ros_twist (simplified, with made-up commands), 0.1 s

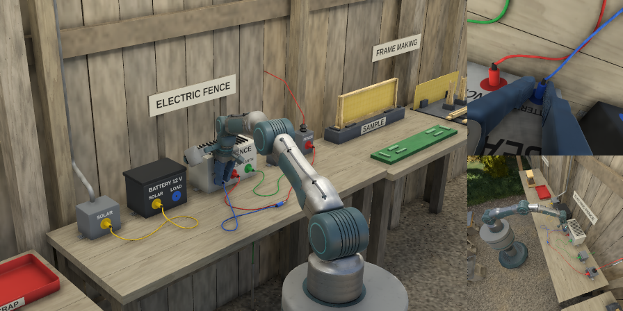R 646 -516 49, 19 -8 -98, 36 93 -1, 19. Base. Camera -340 1416 1111, 40 -83 -40, -90 -43 0

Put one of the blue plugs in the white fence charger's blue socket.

twist: {linear: {x: -0.050, y: 0.023, z: 0.094}, angular: {x: 0.04, y: -0.02, z: -0.05}}
gripper: {position: 0.026}
cmd_vel: {linear: {x: 0.000, y: 0.000}, angular: {z: 0.00}}
